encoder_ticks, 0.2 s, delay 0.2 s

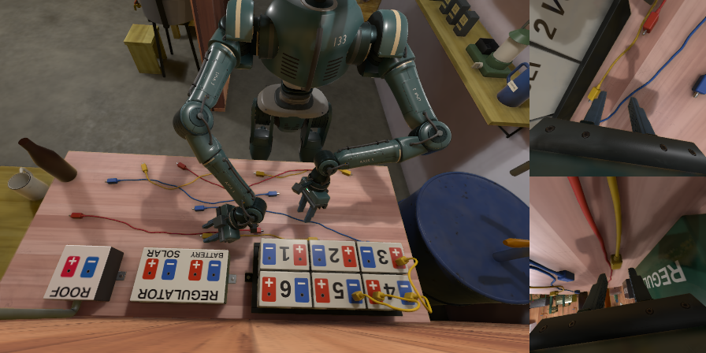R joints 81 20 -125 70 58 -88 -38, 540 -302 40, 17 -75 -64, 98 22 0, 38. L joints 70 25 -98 104 43 -68 17, 471 22 71, 43 -16 -89, -87 -33 -36, 40. Torso joints 484. Base. Camera 767 -153 836, -49 4 -87, -2 100 6
2967,2271,626,2841,2712,1044,1617,38,2850,2332,935,3227,2534,1277,2241,40,484,0,0,2048

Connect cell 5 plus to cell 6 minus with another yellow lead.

2940,2256,626,2803,2705,1059,1617,38,2850,2332,935,3226,2534,1277,2241,40,484,0,0,2048
